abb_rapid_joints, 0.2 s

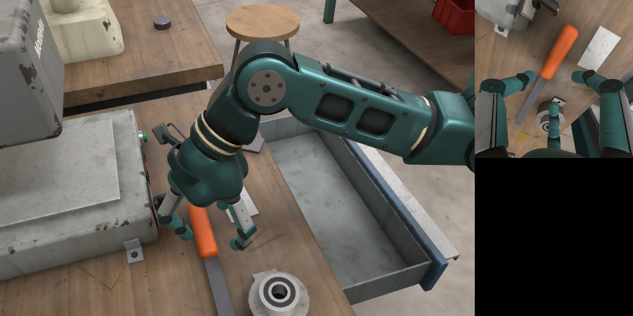R joints -68 37 73 15 -73 158, 266 524 71, 0 0 -100, -1 -100 0, 65, tips 0 -42 153, 35 20 153, -35 20 153. Torso joints 744. Camera -62 574 530, 69 -18 -71, -29 -96 -3
MoveAbsJ [-67.6,36.6,73.3,14.9,-72.5,158.3], vmax, fine, tool0;
g_MoveTo 65.4;
Set_thumb [0.0,-41.7,152.8];
Set_index [35.2,20.3,152.6];
Set_middle [-35.2,20.3,152.6];
Set_torso [743.6];

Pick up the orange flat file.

MoveAbsJ [-67.5,36.5,73.4,15.0,-72.5,158.1], vmax, fine, tool0;
g_MoveTo 65.7;
Set_thumb [0.0,-41.2,153.0];
Set_index [35.7,20.2,152.7];
Set_middle [-35.7,20.2,152.7];
